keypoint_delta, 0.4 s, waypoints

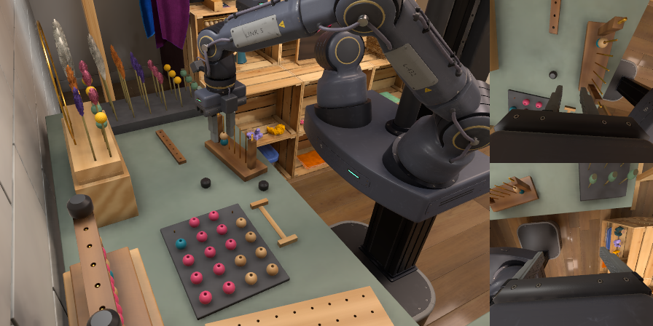R 20 360 1106, 0 100 0, -44 0 90, 110. L -51 480 758, 0 100 0, 81 0 59, 34. Base. Camera 612, 0 60 80, 100 -1 0

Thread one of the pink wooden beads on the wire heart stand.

R500500500 L487569355501501500500501500 B500500500
